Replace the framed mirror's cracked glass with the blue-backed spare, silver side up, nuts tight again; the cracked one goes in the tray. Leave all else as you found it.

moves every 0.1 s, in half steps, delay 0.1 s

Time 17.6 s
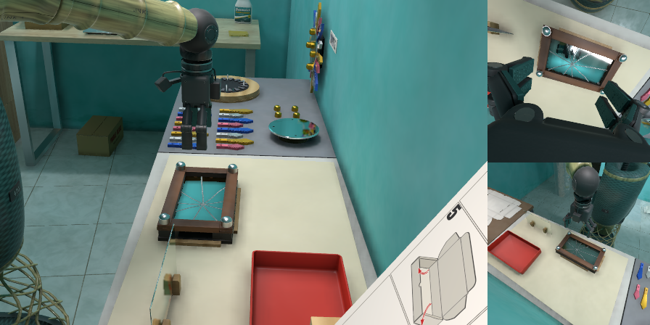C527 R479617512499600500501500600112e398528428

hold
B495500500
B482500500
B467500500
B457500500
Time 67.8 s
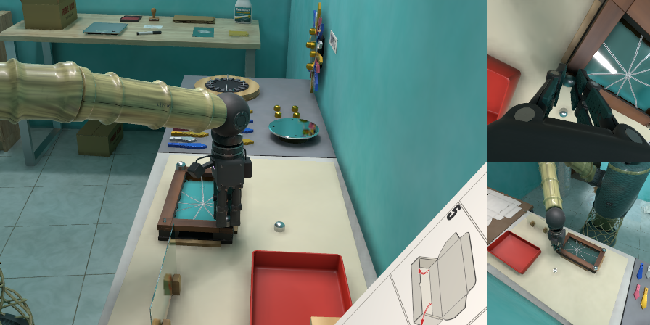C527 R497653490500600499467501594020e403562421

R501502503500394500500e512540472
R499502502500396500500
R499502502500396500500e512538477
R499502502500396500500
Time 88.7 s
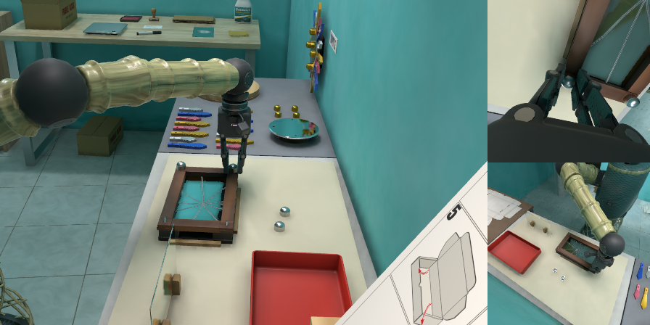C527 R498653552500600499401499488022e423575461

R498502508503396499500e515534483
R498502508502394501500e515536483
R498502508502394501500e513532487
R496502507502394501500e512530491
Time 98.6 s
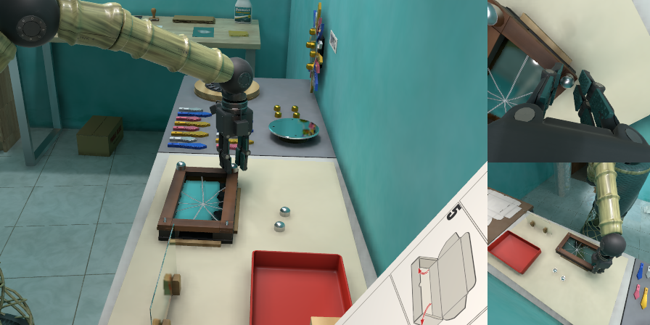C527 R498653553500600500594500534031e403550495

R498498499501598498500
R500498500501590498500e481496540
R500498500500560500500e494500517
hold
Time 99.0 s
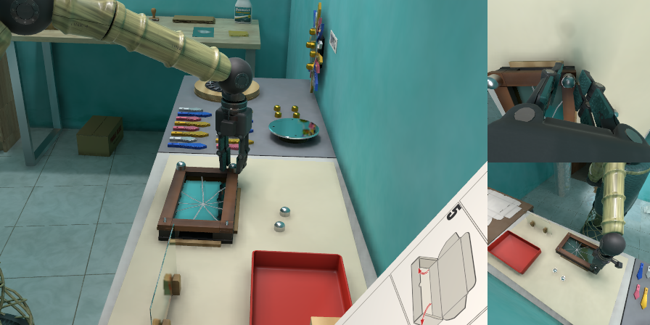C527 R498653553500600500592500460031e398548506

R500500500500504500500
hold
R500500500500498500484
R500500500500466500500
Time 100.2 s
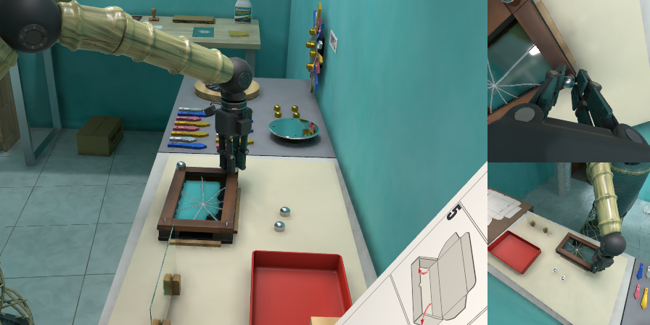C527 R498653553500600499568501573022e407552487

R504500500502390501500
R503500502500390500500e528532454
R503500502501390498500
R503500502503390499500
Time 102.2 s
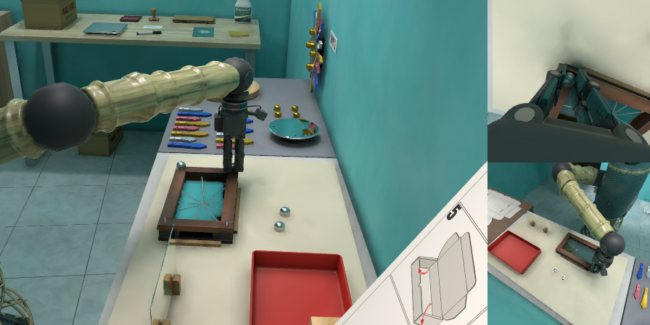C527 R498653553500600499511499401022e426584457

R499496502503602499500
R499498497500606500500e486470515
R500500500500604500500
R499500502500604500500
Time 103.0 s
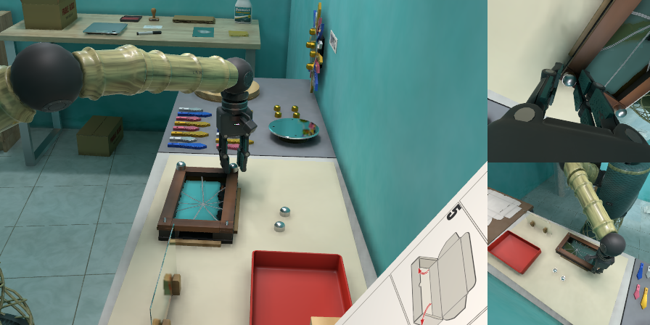C527 R498653553500600500402500481031e419569466

R499498502500610500500
R500500500502610501500
R500498500500610500500e478468533
R497496501500608500500
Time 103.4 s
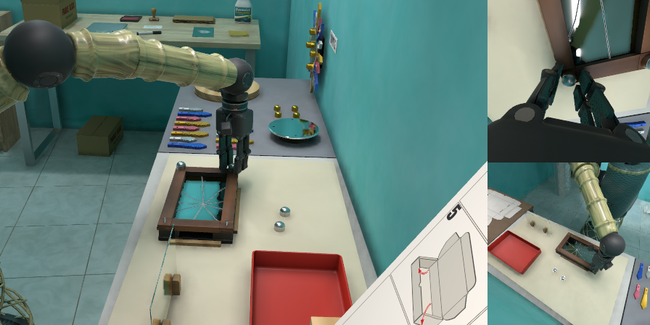C527 R499653553500600500421500561031e415561473

R500500500500608500500
R499500502500608500500e477474542
R499498502501600498500
R501500498501592498500e479482534
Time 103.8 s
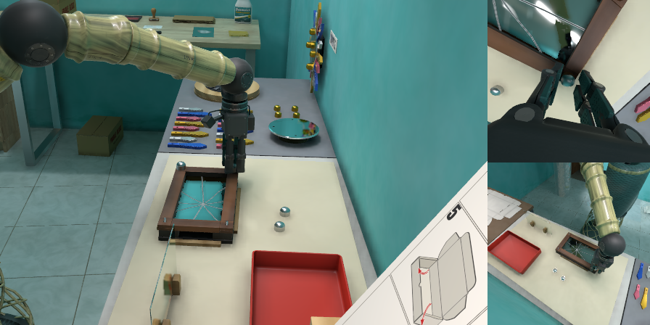C527 R498653553500600500491500600031e410555482

R500498500500592500500e484488530
R500500500500600500500
R499498502500608500500
R499498502500608500500e475484553
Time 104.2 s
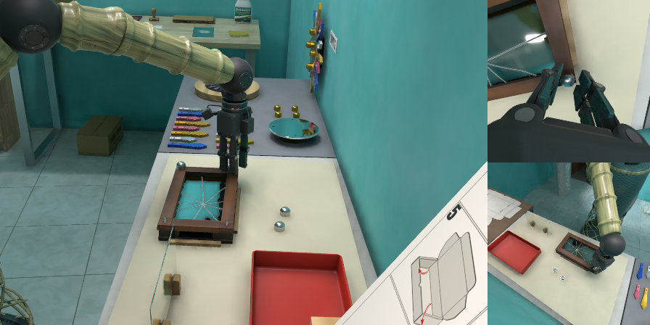C527 R498653553500600500561500579031e405551490

R500500500500608500500
R501502498503608499500
R499500502501604498500e474494554
R499496502500596500500e483498536
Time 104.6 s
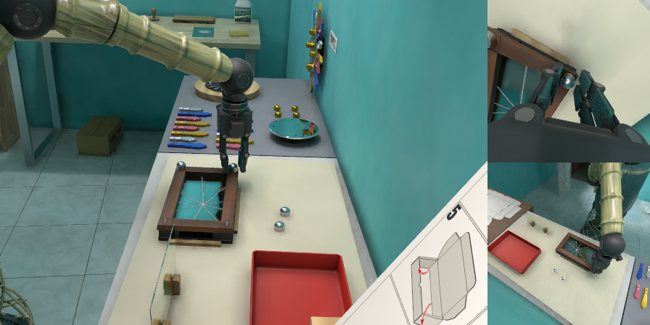C527 R499653553500600500600500508031e399548502

R500500500500582500500e498500508
R501500498500550500500
R498500499500508500484
R498498499500456500500e513502468
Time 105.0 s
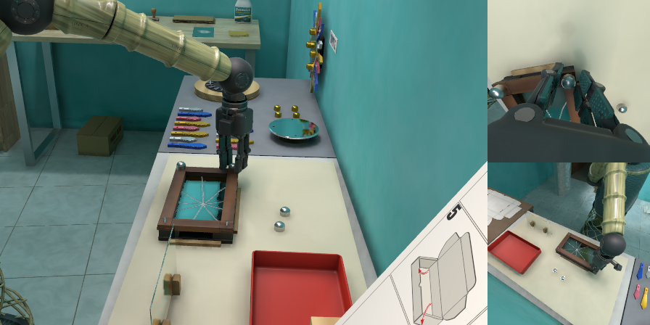C527 R499653553500600500587500452031e397548506

R500500500500412500500
R501500503500394500500
R501500503500388500500e530514439
R501500503500388500500
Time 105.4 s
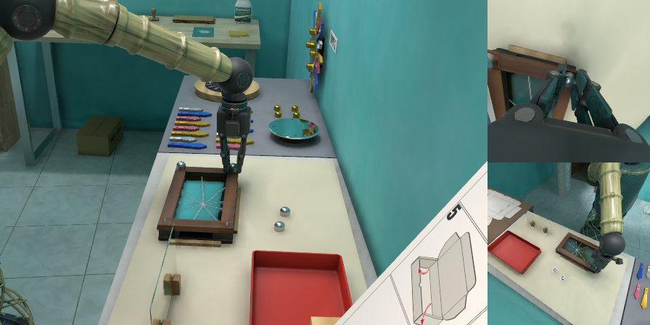C527 R498653553500600499600500503020e401549498

R501500503502388501500e532522440
R500500504502388501500
R501500503500388500500e531528444
R501500503500390500500
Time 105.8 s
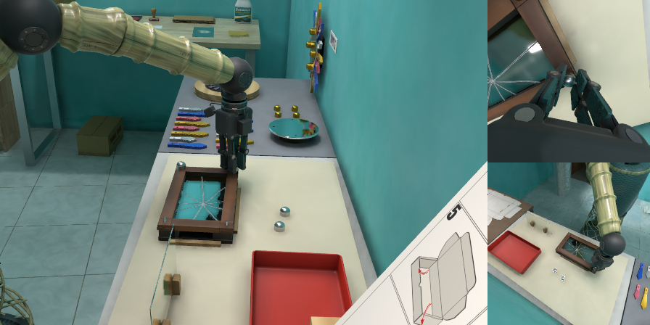C527 R498653553500600499564500577020e407552486

R501500503502388501500
R501500503502390501500e528534454
R500500504500390500500
R501500503500388500500e527536460
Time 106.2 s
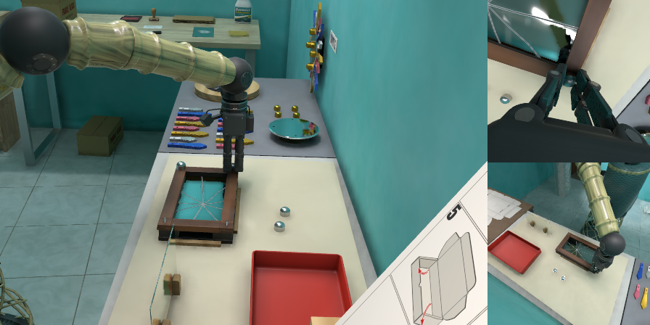C527 R498653553500600499486501599020e413559475

R501500503502390501500
R501500503502388501500e523538465
R501500503500388500500
R501500503500390500500e522538471
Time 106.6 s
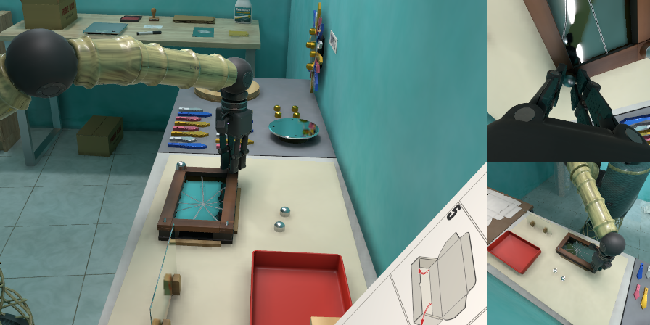C527 R498653553500600499417500556020e418566468

R501500503500390500500
R501502503502392501500e519536476
R501502503502394501500
R501502503500394500500e517536480
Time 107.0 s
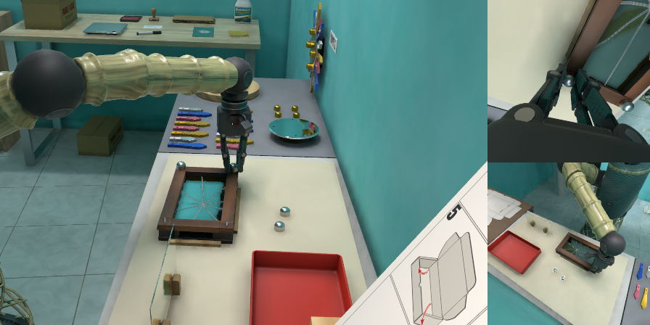C527 R498653553500600499403500477020e422573462

R501502503500394500500
R501502503500394500500e514534485
R501502503500394500500
R501502503502394501500e513532487
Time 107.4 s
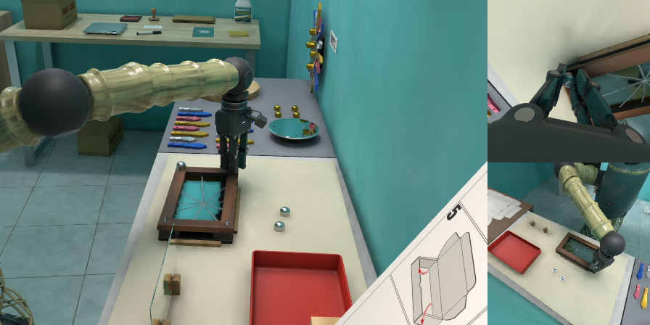C527 R498653553500600499449500414020e425580458

R501502503500394500500
R501502503500422500500e510524492
R501502503500464500500
hold
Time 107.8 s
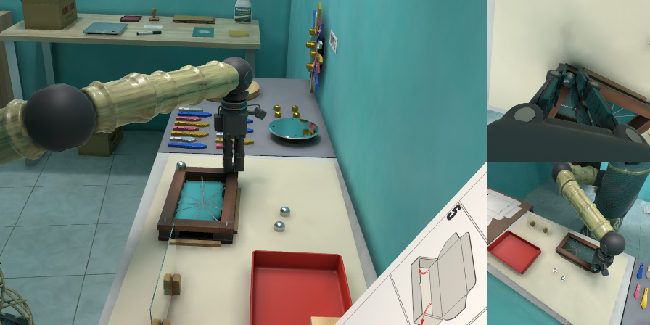C527 R498653553500600500518500402020e427585456

hold
R500500500
hold
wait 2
R501500503500544500511e488466516
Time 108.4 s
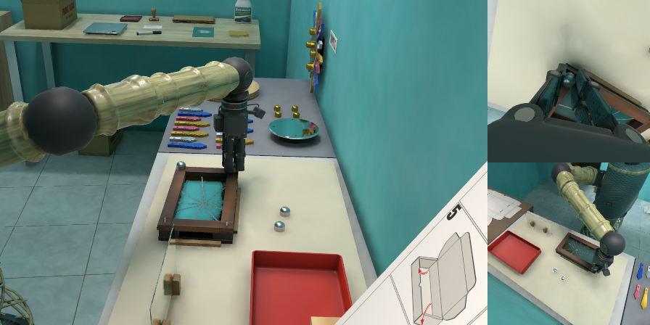C527 R498653553500600500521500402020e427586456

R500502504502588501500
R500500504500604500500
R500500500500602500500
R501498498501604498500
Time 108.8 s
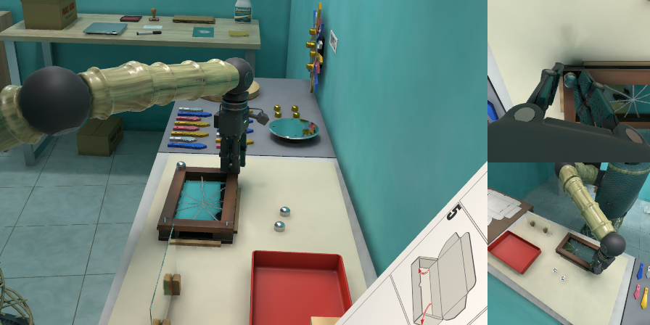C527 R498653553500600500460500408031e424579460

R499498502501604498500e485470517
R499498502500604500500
R501500498500608500500e484468523
R500498500500610500500
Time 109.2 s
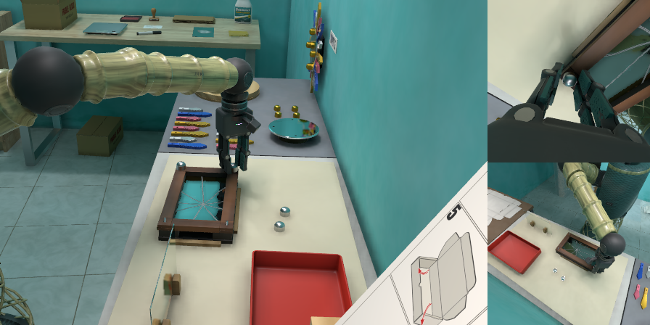C527 R498653553500600500406500465031e421571464

R499498502500608500500e482468526
R500498500500610500500
R500500500500608500500
R499500502501610498500e478468533
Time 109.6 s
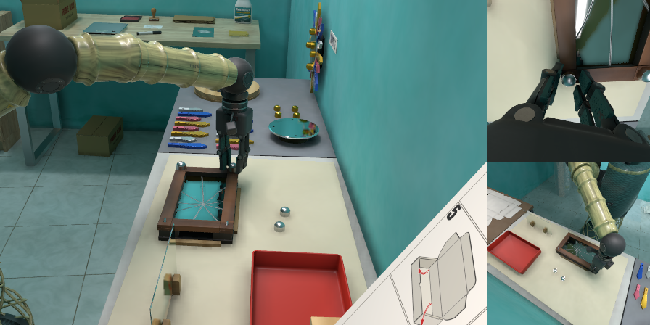C527 R498653553500600500411500546031e417564470

R499498502501610498500
R500498500500608500500
R500498500500610500500e477472542
R499498502500610500500
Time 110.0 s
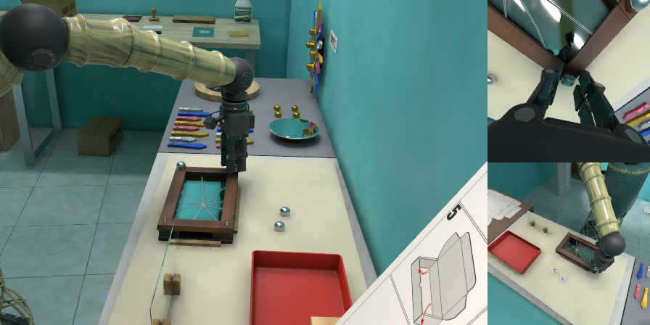C527 R498653553500600500475500597031e411557479

R498500499502608501500
R500498500501604498500e480482532
R500500500500594500500
R500500500500590500500
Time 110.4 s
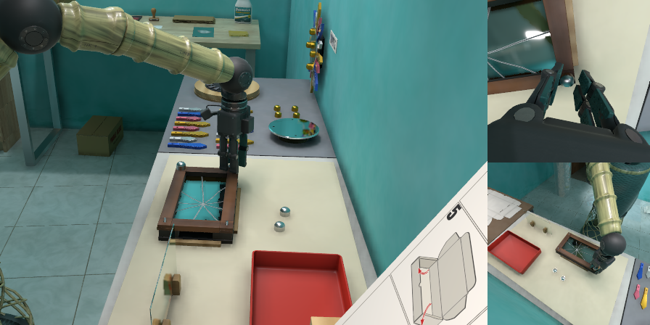C527 R498653553500600500553500585031e406552487

R499498502500598500500e475484548
R498498503500606500500
R501500498500608500500
R500500500500606500500e474492554
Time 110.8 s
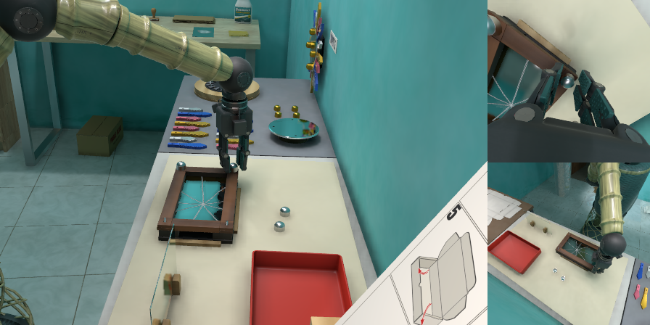C527 R498653553500600500597500525031e401549498

R499498502501598498500
R498500499501588498500e489498522
R500500500500562500500e501500498
R501500498500524500483
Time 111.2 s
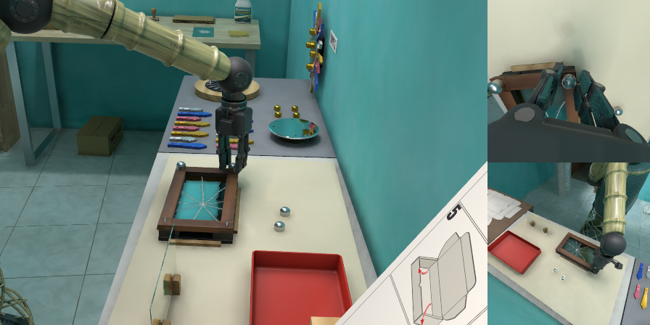C527 R498653553500600500590500456031e397547507

R500500500500472500500e513502471
R497500501500420500500
R498500499500396500500
R500500500500390500500e530514439
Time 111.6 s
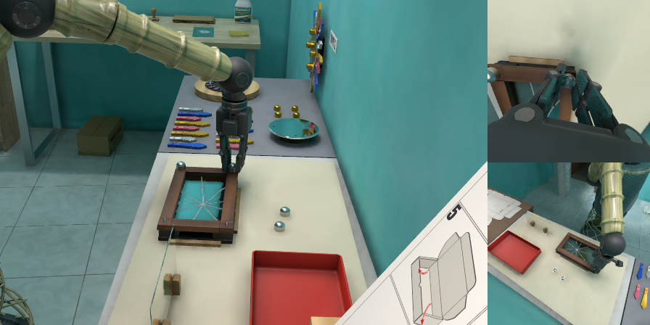C527 R498653553500600500599500487022e400548501

R500500500499390502500
R500500500500390500500e531522441
R502500501500390500500
R503500499500390500500
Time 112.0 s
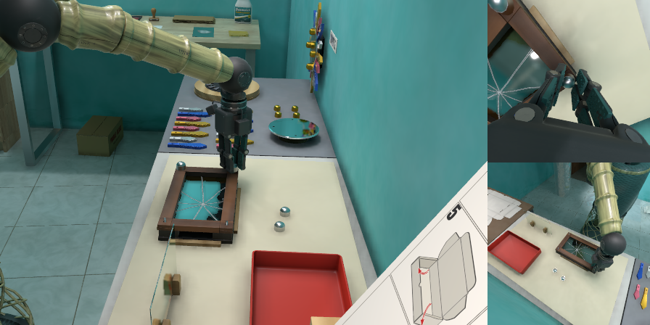C527 R498653553500600499576500565022e405551489

R502500501500390500500e529528448
R503500502500388500500
R503500502500388500500
R505500503500390500500e527536456
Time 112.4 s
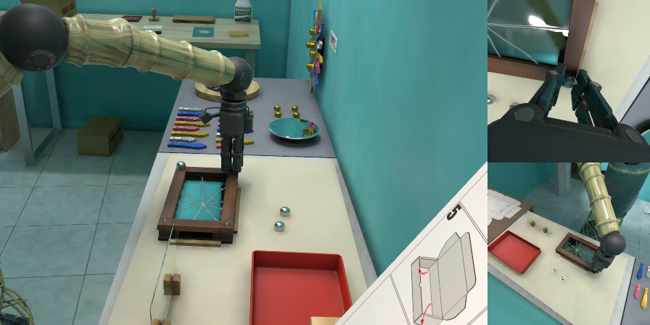C527 R498653553500600499502501600022e411557478

R505500503500390500500
R505500503503390499500
R504500505503390499500e522536464
R504500505503390499500
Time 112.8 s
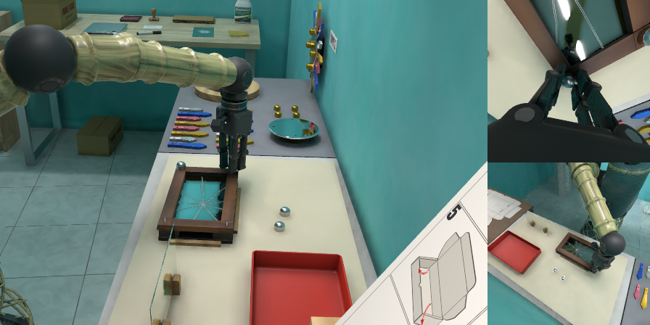C527 R498653552500600499427500569022e416564470

R503500507502390501500e522538471
R501500505500390500500
R501500505501392498500e516534477
R501502505503392499500
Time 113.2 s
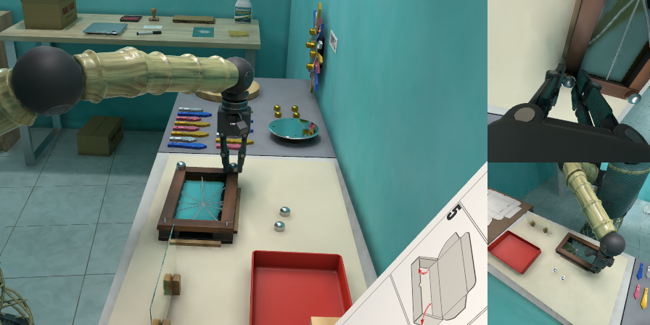C527 R498652552500600499400500503022e421571464

R499502506502394501500e517536480
R499502506500396500500
R499502506500394500500e514532485
R499502506502396501500
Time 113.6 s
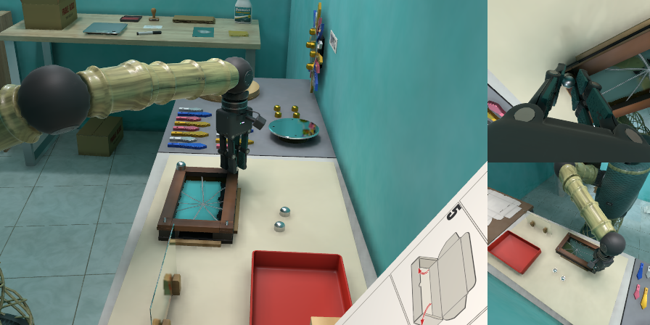C527 R499652552501600499436500423022e424578459

R498500503501396503500e513532487
R498500503499396502500
R498498503500394500500e511528493
R498498503500394500500e516544486
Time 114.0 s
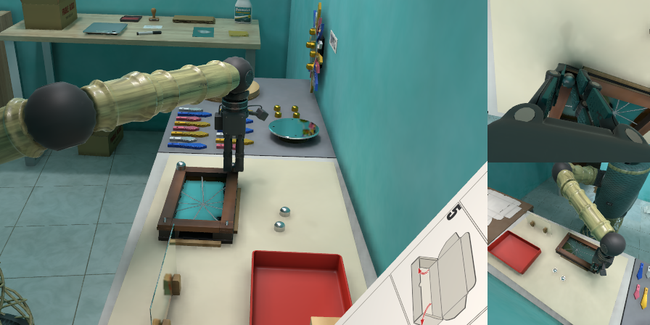C527 R499652553500600499501499400022e426584457

R498498503499408502500e521566485
R499498502501448503500
hold
hold
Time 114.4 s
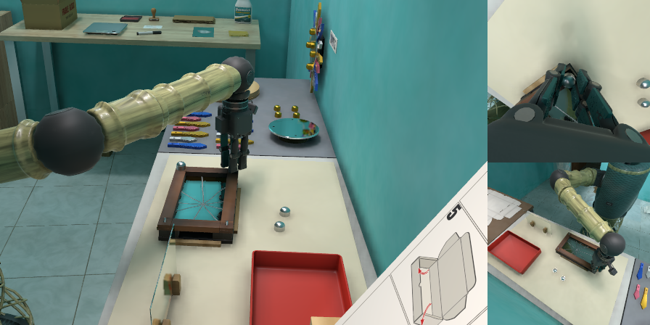C527 R499652553499600500560500420022e430594454

hold
R499486502e498498499
R499470502500508500500e498492503
R498472511500542500500e496482514
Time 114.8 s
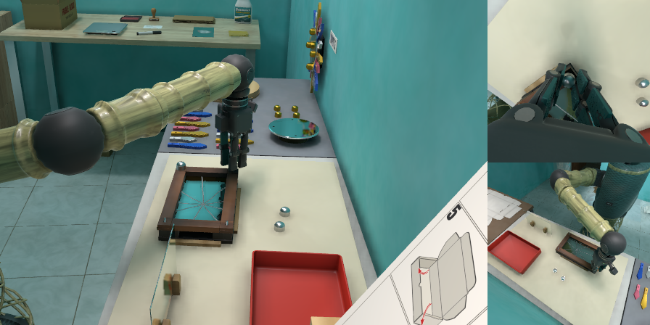C527 R498650553500600500559500419022e430594454

R500486523500580500500e494478525
R500494535500596500500e496478537
R499498544498600499500e496482545
R500498547499600497500e497482547
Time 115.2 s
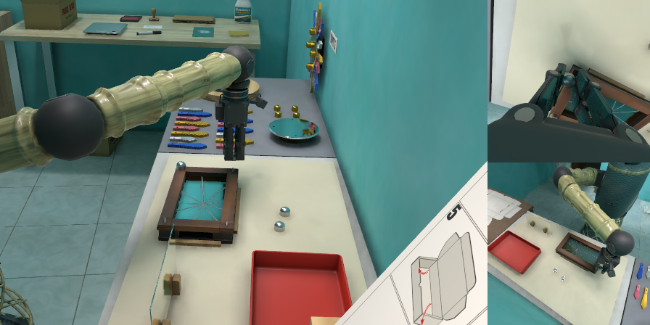C527 R498647558499600500514500401022e429590459

R501498548501598498500e494480548
R500498547503602499500e493480550
R499500548501602498500e494482552
R499510551501604498500e495488555
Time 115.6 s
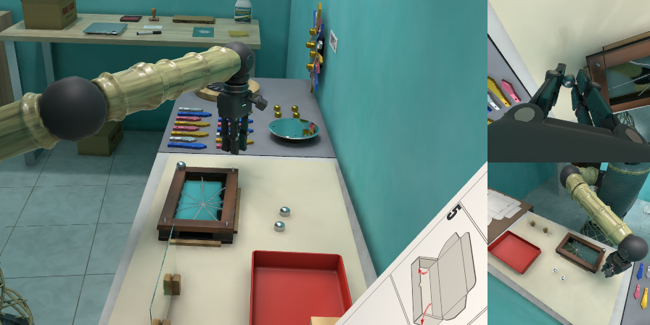C527 R499647569500600500433500426022e428586470

R500524549500604500500e495494555
R500544542500604500500e497504547
R501560533501600498500e500508535
R500560519501572498500e502512520
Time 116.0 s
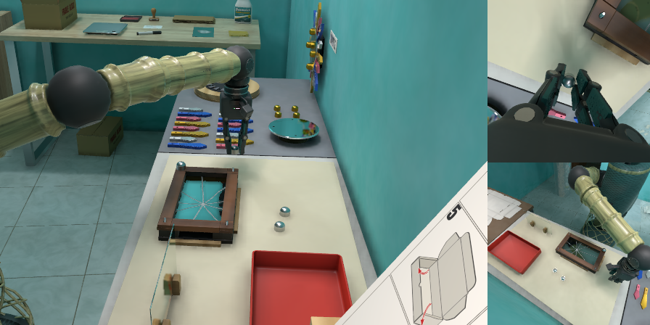C527 R499654579500600499400500496022e427585482

R501546505501532498500
R499530502
R498514499502500501510
R498504499
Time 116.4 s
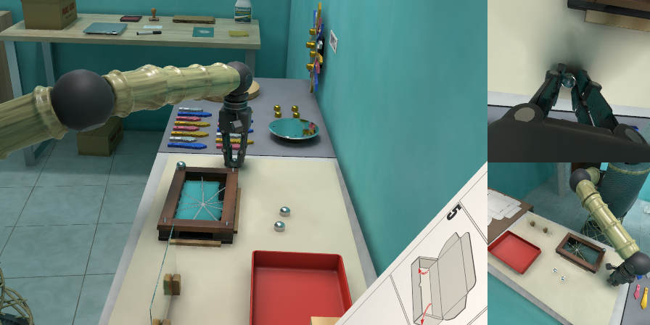C527 R499664581500600500402501519022e427587485

R500502500500500500500
hold
hold
hold
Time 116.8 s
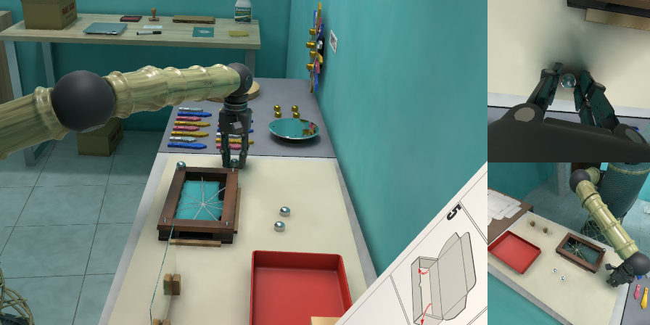C527 R499664581500600500402500519032e428588485

R500480500500542500500
R500462500500582500500e484466511
R497446501500596500500e481460512
R497442498500596500500e478456513
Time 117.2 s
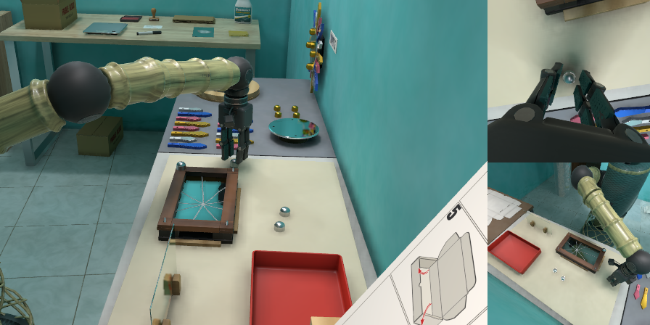C527 R498659581500600500417500556032e426584486

R486440489500596500500e473444498
R469446479502596501500
R455468463502596501500
R445490455500596500500e460426457
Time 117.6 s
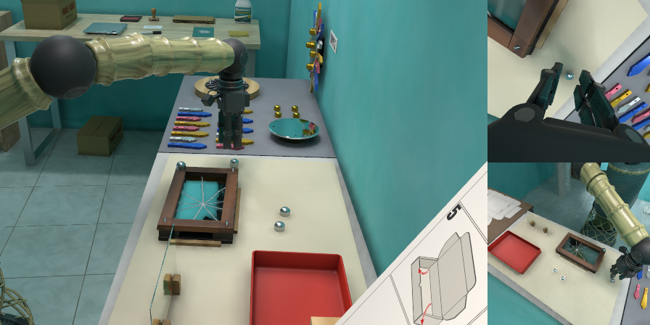C527 R494647578500600500476500597032e420572486

R439500454500596500500e457428460
R438498451502598501500e451428465
R440498452502596501500e447428475
R440498452501596503500e442428484
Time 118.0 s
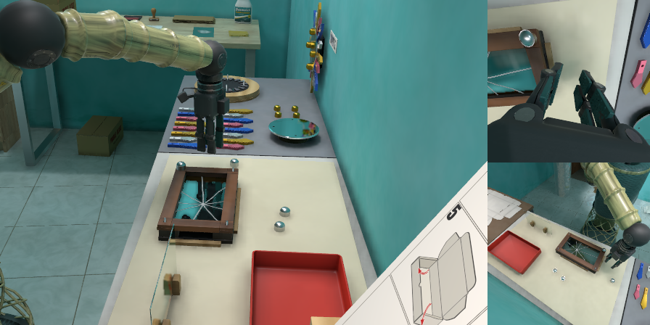C527 R483647568501600500539500592032e410555477

R439498454499596502500e439430493
R441500455499598502500e432432501
R450498463502596501500e435440514
R464498471500590500500e442450526
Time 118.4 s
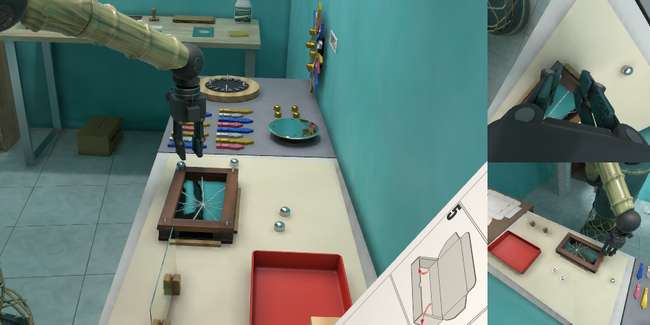C527 R468647557500600500595500532032e396539475

R481498486499554502500e466472521
R495500497499518502500e490494508
hold
hold
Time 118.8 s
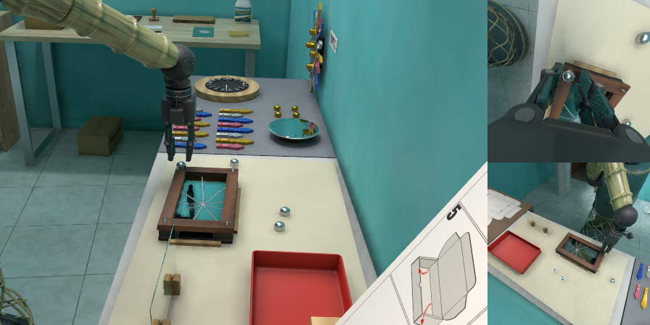C527 R464646554500600500600500499032e388532479

hold
hold
hold
R501514498500526500500
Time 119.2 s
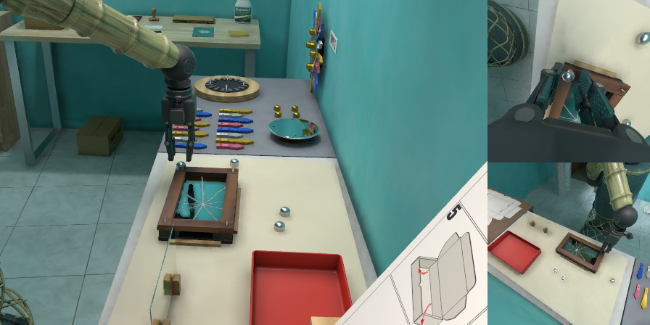C527 R464647554500600500600500499032e388533479

R499526497500550500500
R499526502500536500500
R500520500500512500500
R501516498
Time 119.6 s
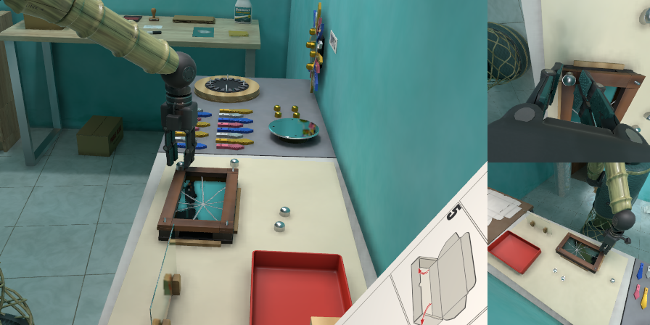C527 R464651554500600499597500475032e386532485

R500512500501500498476
hold
R500500500500500500500
hold
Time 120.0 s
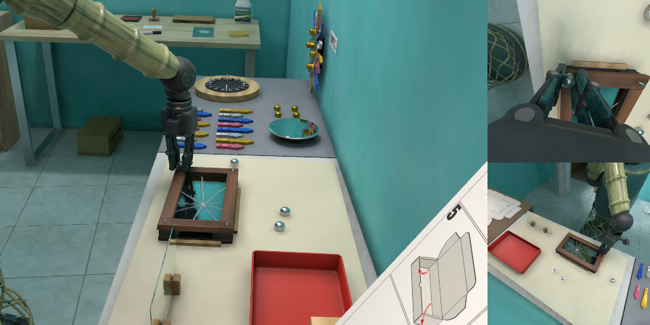C527 R465654553500600500597500475020e387532485

R499498502500492500500e508504486
R499498502500454500500e524514461
R499498502500412500500
R499498502502394501500e545534429
